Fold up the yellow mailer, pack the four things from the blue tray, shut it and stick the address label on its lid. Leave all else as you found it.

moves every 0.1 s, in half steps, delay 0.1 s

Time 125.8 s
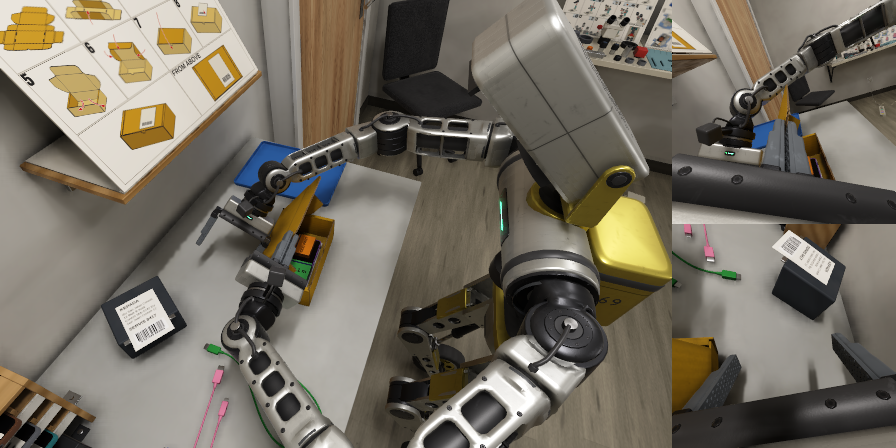C549 R444673372447567447416450522110e538625431 L486639363524500597581555480002e519623256

hold
hold
L500502500501500504500
L510512497509500535500
L519526495518500570500
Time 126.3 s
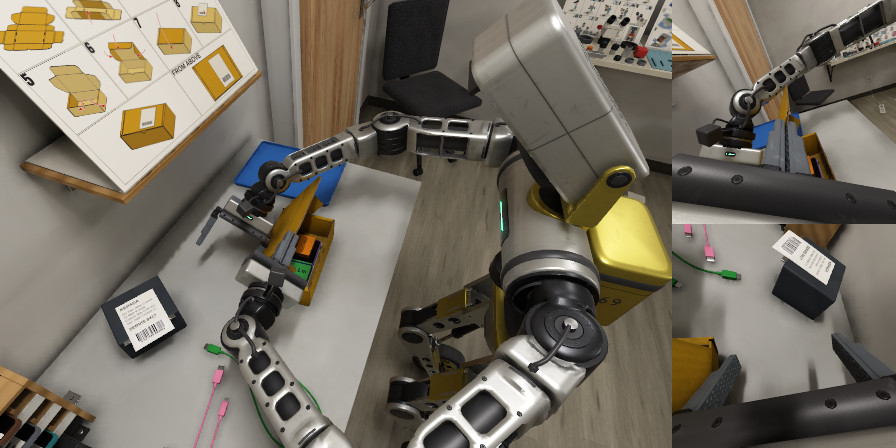C549 R444673372447567447416450522110e538625431 L486639363525500597578559480002e518623257

L523534494522500585500
L519540495523500589500
L514542496524500591500
R500500500501498502500 L512544497524500591500
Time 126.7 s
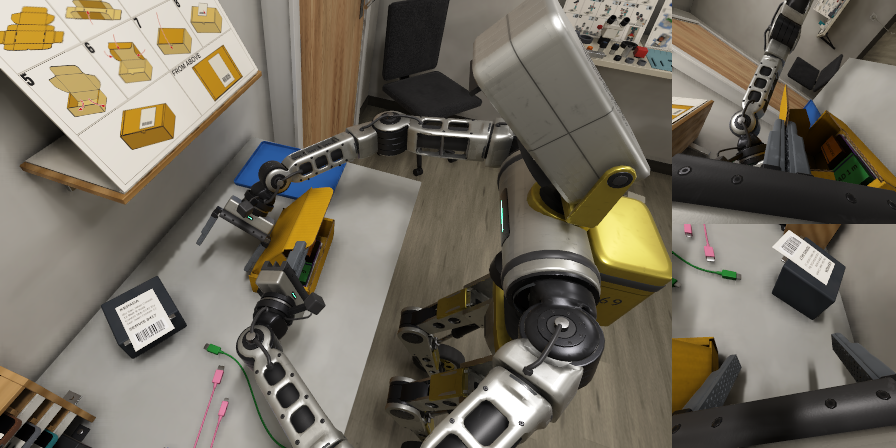C549 R444673372447566447416450522110e538625431 L491646361525500597527596493002e522630254

R500494500503500510500 L506544498523500589500e509534504
R498488501505500519500 L498542501523500589500
R500484500507500525500e504476524 L492538502522500591500
R500482500507500525500 L488534503521498588500
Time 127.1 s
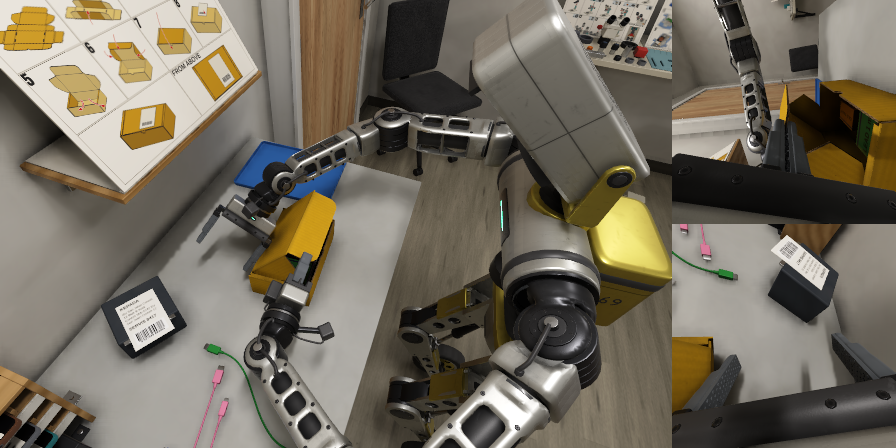C549 R444671373440562449422441520110e539625433 L493654361525500597461591511002e525638254

R501488498505498517500 L490522503515498556500
R500494500
hold
hold
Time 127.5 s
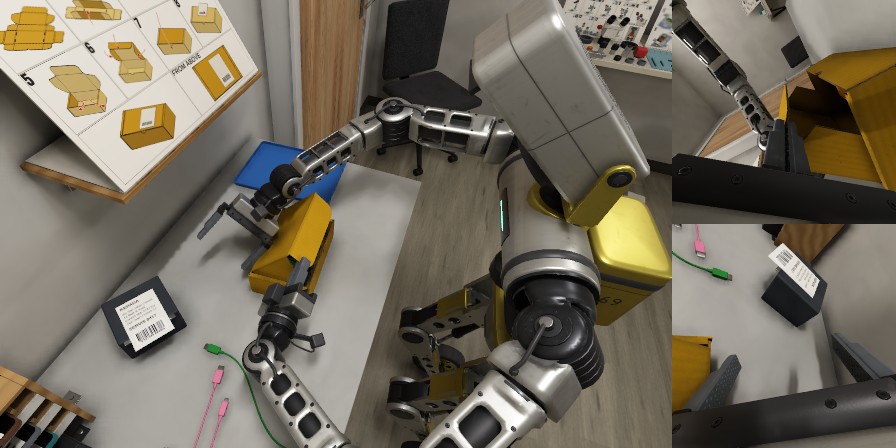C549 R444669372434557451428433518110e539621436 L491658361525500597433572517002e525643256

L498502501501500502513
hold
L500500500
hold
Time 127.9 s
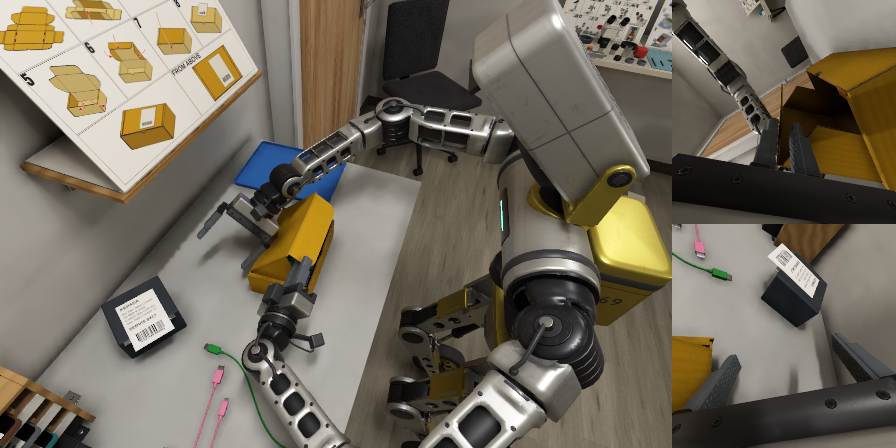C549 R444669372435557450428433518110e539621436 L491658361525500597432572518015e525643256

hold
Le493484498
Le487470497
Le485464498
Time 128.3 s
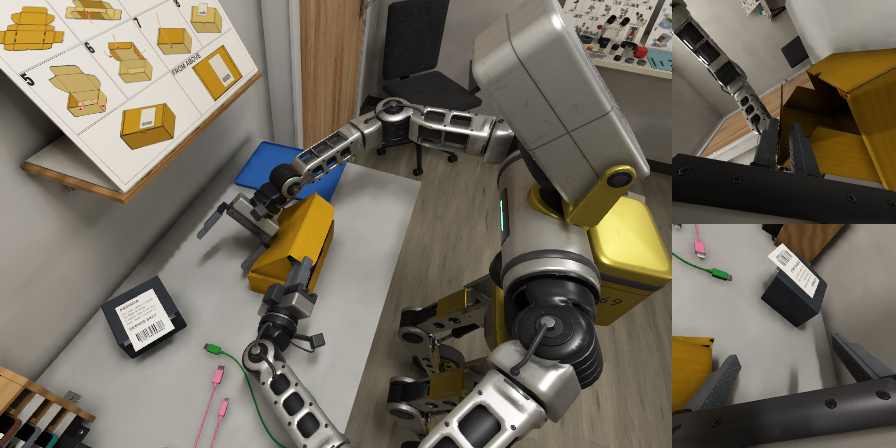C549 R444669372435557450428433518110e539621436 L491658361525500597433572518015e525641256

Le484462500
Le484462502
Le485464504
Le485464506
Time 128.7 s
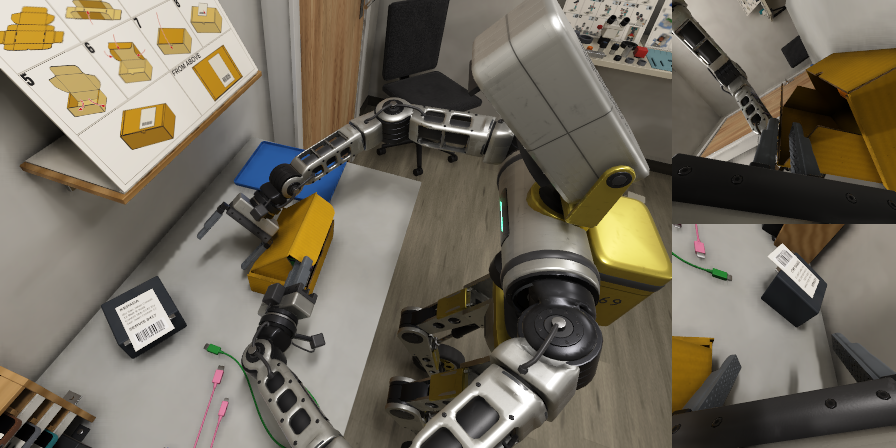C549 R444669372435557450428433518110e539621436 L491658361525500597433572518015e521633256

Le486464508
Le483462513
Le485462512
R500502500 Le485464514
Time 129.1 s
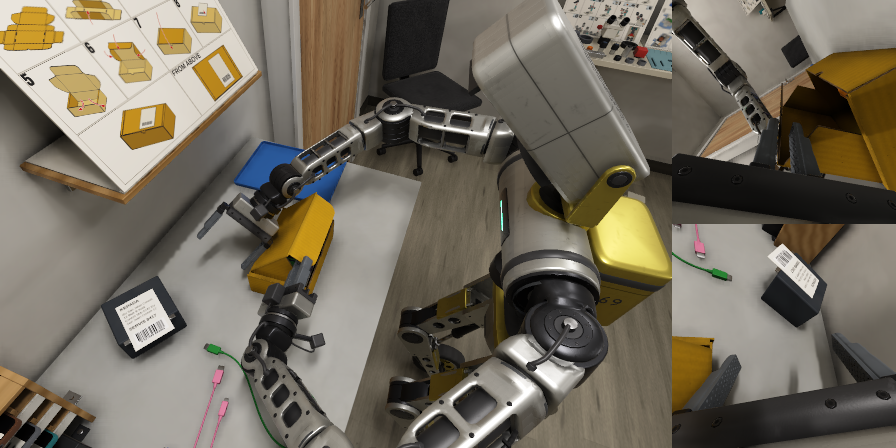C549 R444669372435557450428433518110e539621436 L491658361525500597432572518015e518625258

Le486464516
R500498500501500504500 L498504501489492499500e496456501
R502492499504502514500 L498508499467470500500
R506488498505500519500 L499510496450454505500
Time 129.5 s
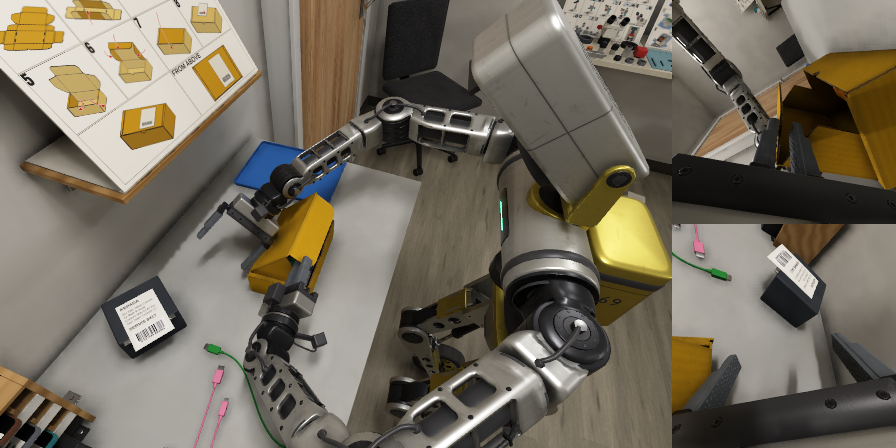C549 R444669372434557451429432518110e539620437 L491658361523503597432572514015e516617260

R508490498502498514500 L500506494445450512500
R504498499500500506500 L497504495447450520500
R502500499501500504500 L497506495452450523500
R502500499501500504500 L497506495454450522500
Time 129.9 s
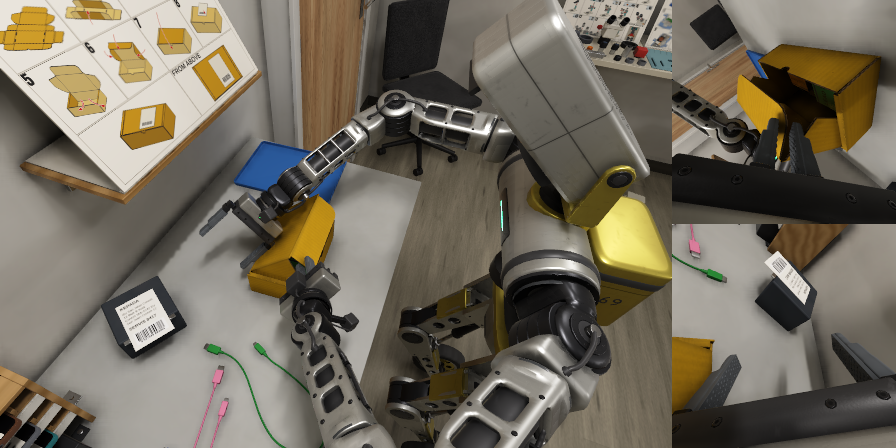C549 R445666372428550452436425516110e540617438 L491659360481543588432558456015e523604251

R501500502501500504500 L497510495460452527500
R501500502502500506500 L495512495465454532500
R502500499502500508500e504518507 L495514495470456537500
R504498499503500512500e509530512 L492520500482460550500
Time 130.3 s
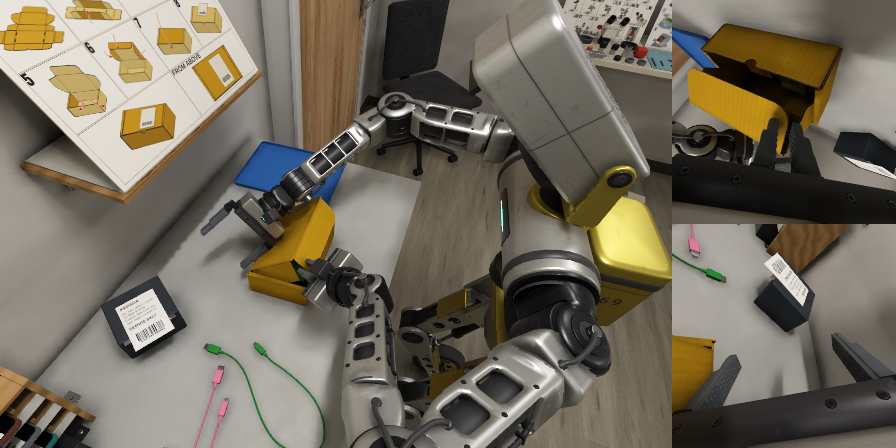C549 R445666372426548452439422515110e541619440 L492661359442556559445527421015e518600258

R506496498504500515500 L488524503496466565500
R506494498504500515500e509532510 L487524507510478568500e468626577
R508494498505500517500e515546510 L489524507517490566500e497642534
R510492497505500519500 L494526502516496554500e513618517
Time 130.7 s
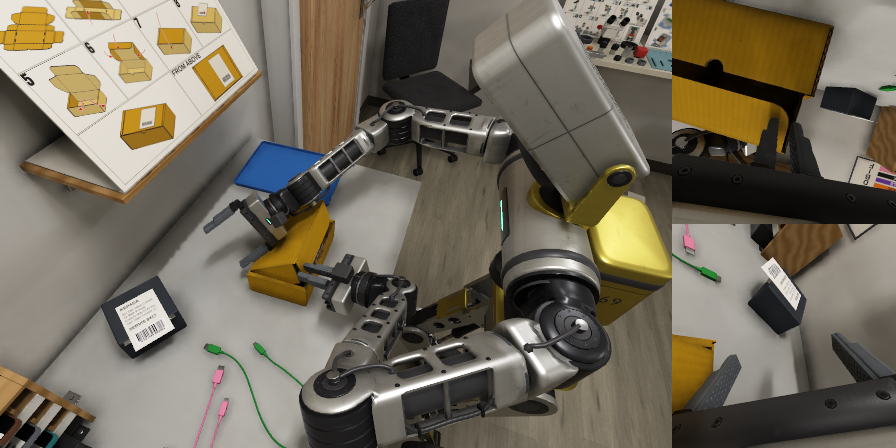C549 R446664372421541454449415513110e543625442 L490665359412522543457504410015e507616278

R510492497504500522500 L498528501511500541500e517584508
R510492497504502522500e525570502 L504528501504500522500e515554502
R511492495506502523500e530580494 L508528500499500504500e512536497
R513490493505500526500e539604477 L506518500e511524493
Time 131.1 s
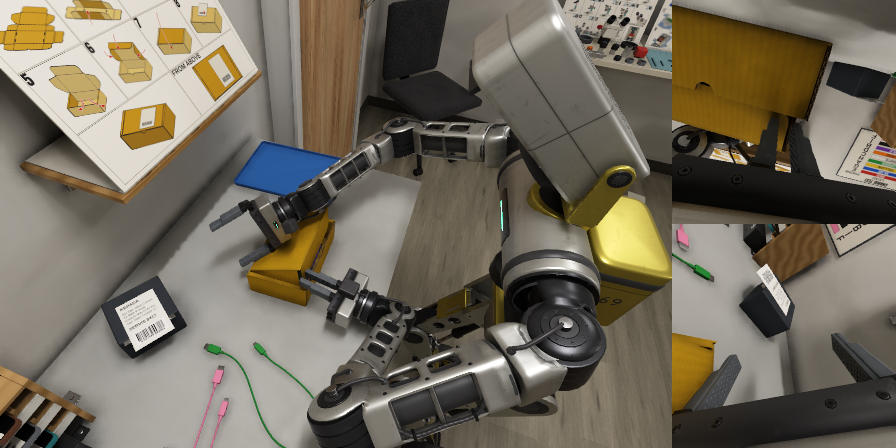C549 R448661371416530455463408509110e547637444 L491670359410498543457499410015e510635280

R513490494505500526500e551622458 L506508500499504498500e510516485
R512496499504502524500e550610447 L510500499500520500500e517500454
R509500504503504520500e545584451 L516494498498538499500e527484421
R505494511e529550468 L516484504487550491500e535456398
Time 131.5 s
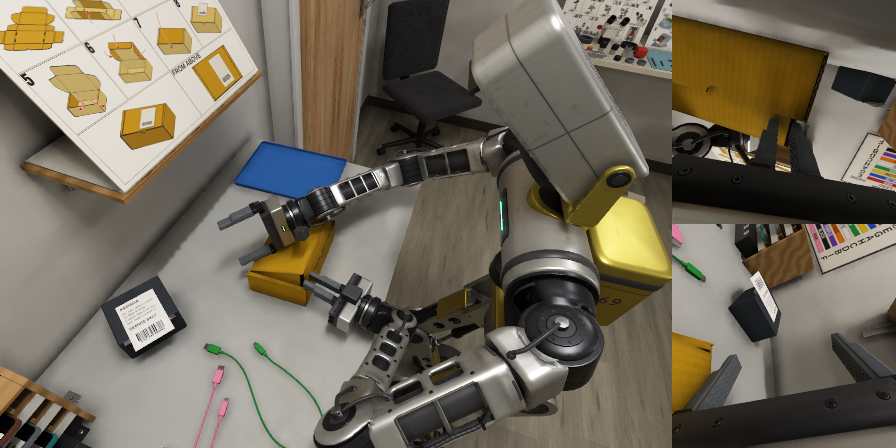C549 R451658370412516455480402505109e556658438 L493671358415499552448500414015e513638274

R502488524e518524491 L513470511476556481500e537424397
R508490556e525510524 L516462512472558479500
R516494585499500498500e530490558 L518462512472556479500
R517496595498500492500e528470575 L511468511476548479500
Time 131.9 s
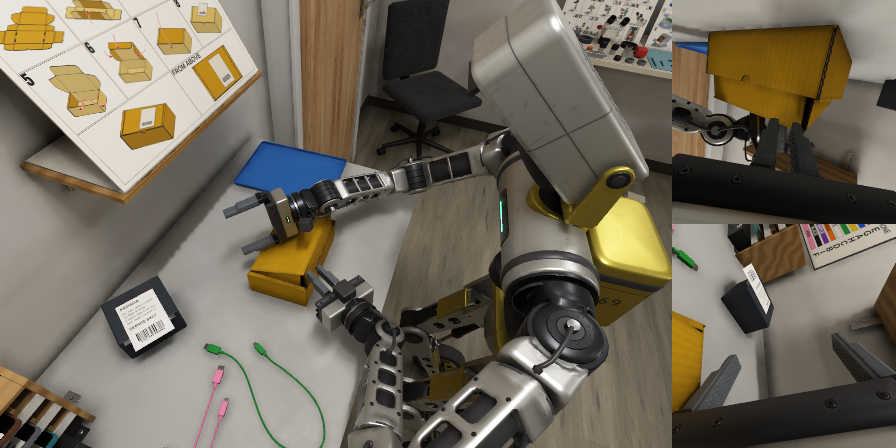C549 R453656379411515456482402504110e561664437 L496664360443519580418496443015e520623254

R512492592496500486500e519450580 L504474514481538484500
R502486593493500475500e506424579 L483484523489524490500
R496482594491500465500 L469494533495512495500
R502484580491500465500 L470506529
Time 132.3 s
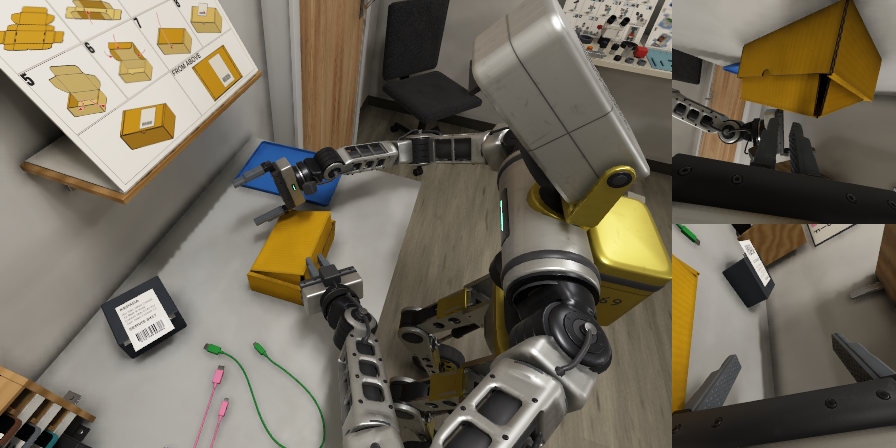C549 R454654400414526456468406508110e566653454 L495659364466534588407500464015e522609251

R519492557492500469500 L480518518
R542502543493502467500 L491536506
R562510539494502462500 L499550502
R579516541493502458500 L500552500
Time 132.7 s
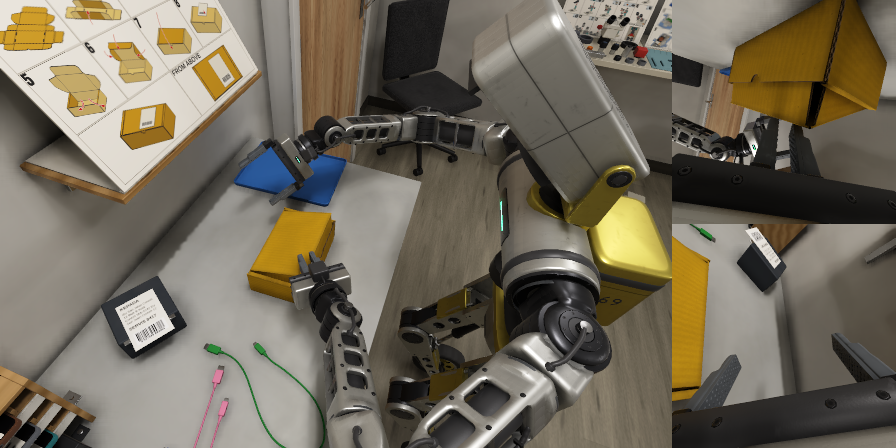C549 R461653412423544454444418514110e568642463 L491665368467534588406500465015e519612255

R592520542492502454500 L500544500
R598520542492502453500 L502534499
R598520542492502453500 L499526498
R598520542492502453500 L499508498
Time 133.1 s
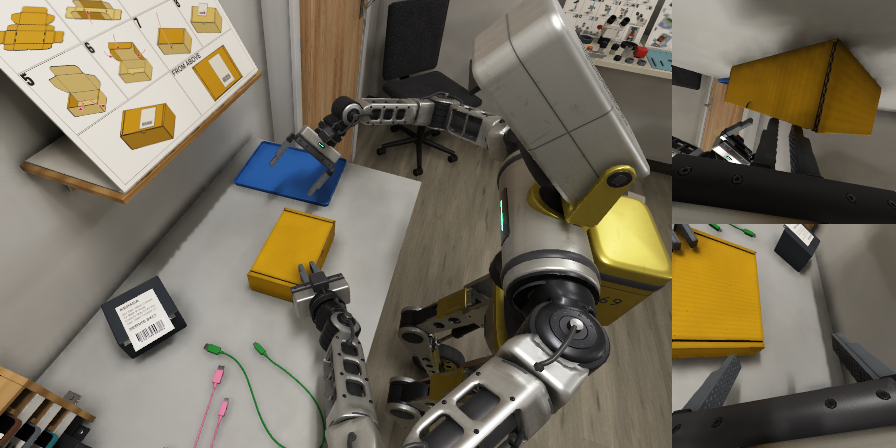C549 R481657422441565452421442520110e579636472 L492673368467534588406500465015e518620256

R598520542492502453500 L499490498
R600518542492502453500 L499480496
R593516538493502456500 L496472491
R558510522497500472500 L491464475
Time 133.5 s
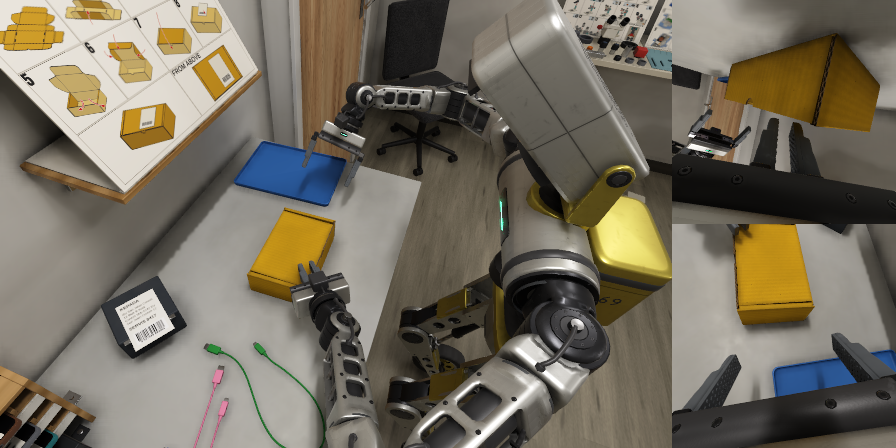C549 R503661431465579449406474524110e590631477 L491671367467534588406500465015e519619255

R519504508 L487458466
R502502499 L491470475
hold
hold
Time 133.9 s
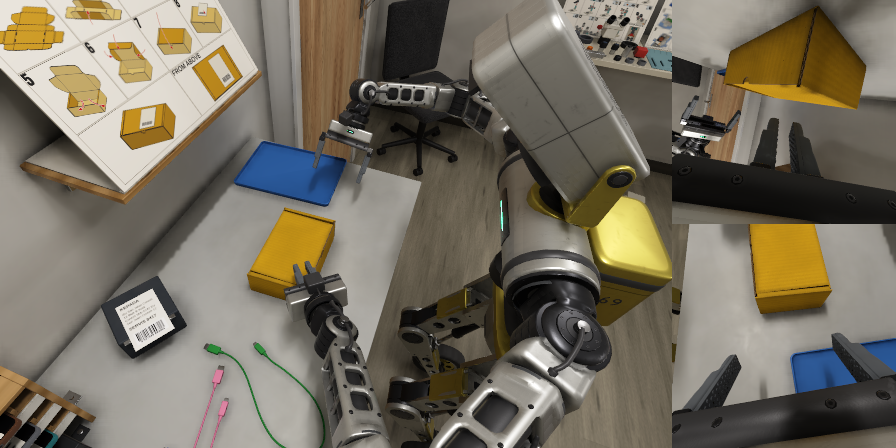C549 R508661433472581448405482524110e593629478 L489664362467534588406500465015e523614250

hold
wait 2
L454494469514482474509
L408488435529464445500
L394490418533456436500
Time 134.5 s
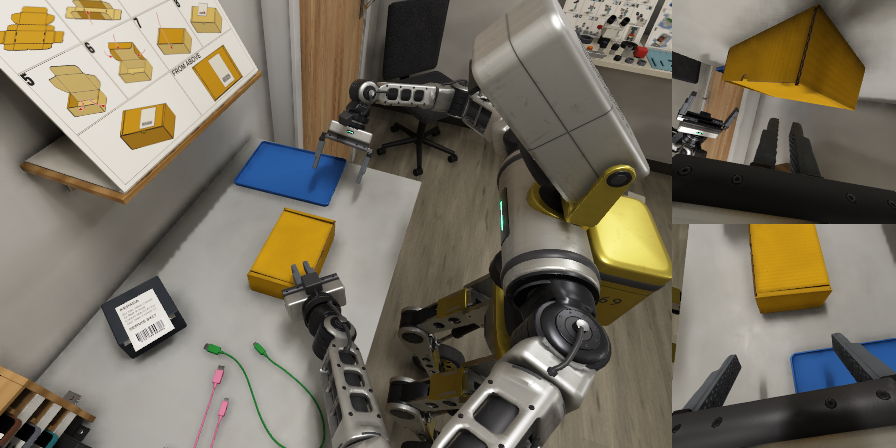C549 R508662433472581448405483524110e592629478 L486663360465533588409509460017e525616248

L395492422533456436500
L393494425535456437500
L395500422533456437500
L397502422533458437500
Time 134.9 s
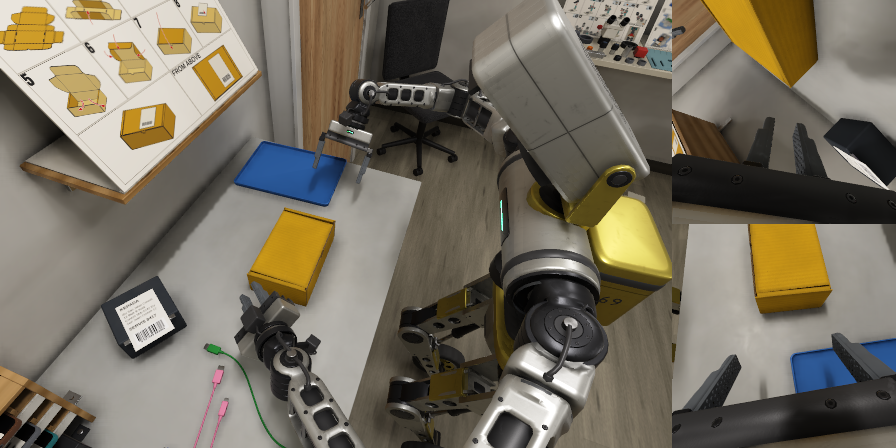C549 R508662433472581448405482524110e593629478 L462662342453532582443560444024e530621243

L398502426533458437500
L403510428532458440500
L410516433527462445500
L427524449522470457500
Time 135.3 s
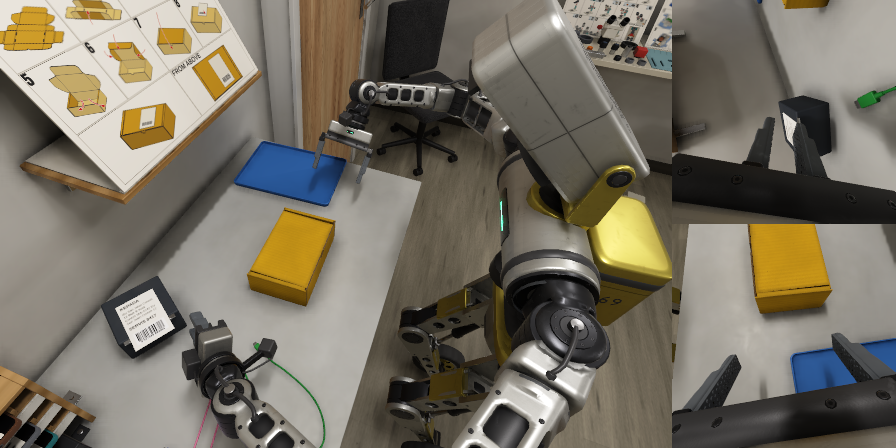C549 R508662433472581448405482524110e593629478 L440663325444537574497589454024e526617246

L447528471515478469500
L465540493508488483500
L475542509502496493500
L486530510499498498500
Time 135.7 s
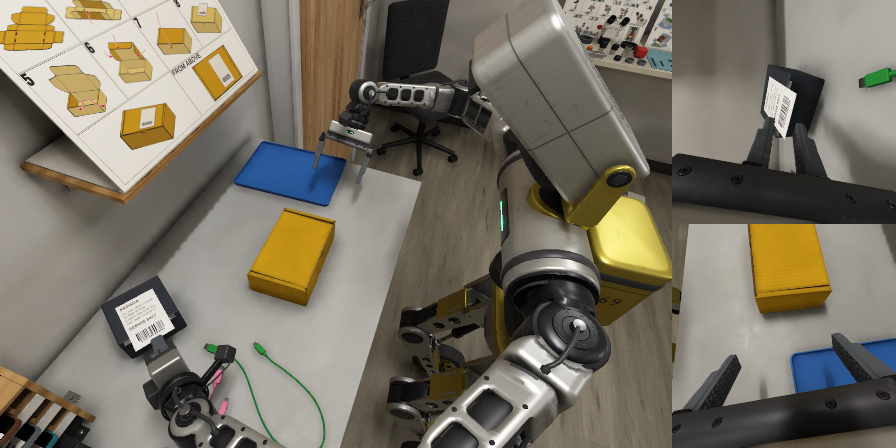C549 R508662433472581448405482524110e593629478 L427669318442542570526591467024e520618254

hold
hold
hold
hold
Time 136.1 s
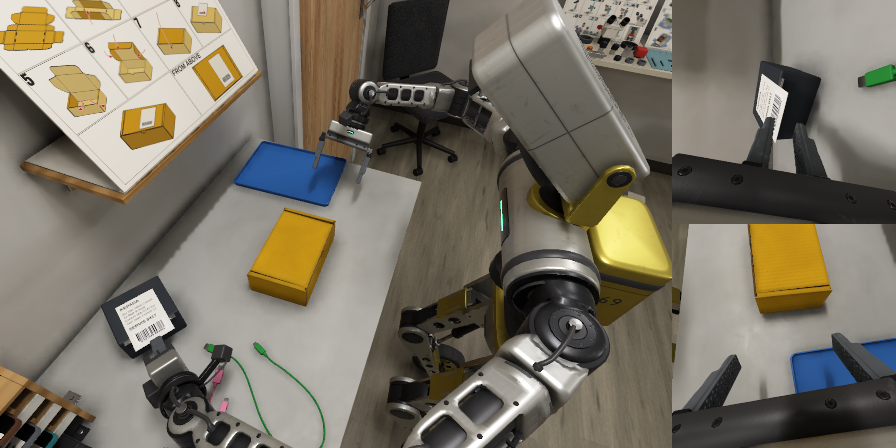C549 R508662433472581448405482524110e592629478 L425673319442542569527591468024e518620256

hold
hold
L499498498
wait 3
L489502513
